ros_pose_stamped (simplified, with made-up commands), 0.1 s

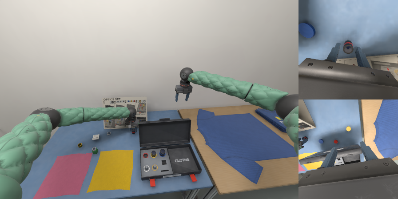R 880 -232 354, 0 0 -100, 12 -99 0, 69. L 833 163 49, -1 0 -100, 25 97 0, 47. Base. Camera 158 1 835, 83 2 -56, 2 -100 0
right_pose: {position: {x: 0.8802, y: -0.2317, z: 0.3536}, orientation: {x: -0.998, y: -0.062, z: 0.000, w: 0.000}}
right_gripper: {position: 0.0690}
left_pose: {position: {x: 0.8329, y: 0.1633, z: 0.0490}, orientation: {x: -0.127, y: -0.992, z: 0.002, w: 0.003}}
left_gripper: {position: 0.0468}
base: {forward: 0.0000, left: 0.0000, turn_left: 0.000}

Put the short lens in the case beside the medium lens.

right_pose: {position: {x: 0.8802, y: -0.2316, z: 0.3537}, orientation: {x: -0.998, y: -0.062, z: 0.000, w: 0.001}}
left_pose: {position: {x: 0.8341, y: 0.1638, z: 0.0384}, orientation: {x: -0.127, y: -0.992, z: 0.002, w: 0.002}}
